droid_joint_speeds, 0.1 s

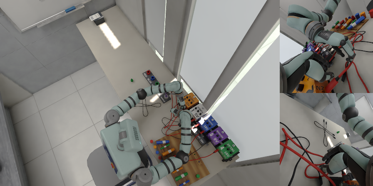R joints 84 24 -44 73 114 -92 -29, 572 64 71, 19 7 -98, -33 94 0, 12, tips 13 27 105, 17 52 105, 3 52 105. L joints 86 35 -35 58 129 -105 -24, 639 79 103, 0 -7 -100, 5 100 -7, 15, tips 13 -25 105, 18 -53 105, 3 -54 105. Torso joints 142. Base. Camera 186 -268 1509, 15 40 -90, 86 -50 -8

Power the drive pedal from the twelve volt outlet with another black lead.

[-0.01, 0.02, 0.02, -0.12, 0.16, -0.13, -0.18, 0.85, 0.000, 0.000, 0.000, 0.000, 0.000, 0.000, 0.011, -0.001, 0.000, 0.00, 0.01, 0.00, 0.02, 0.00, 0.00, 0.01, 0.81, 0.000, 0.000, 0.000, 0.000, 0.000, 0.000, 0.000, 0.000, 0.000, 0.000, 0.000, 0.000, 0.00]
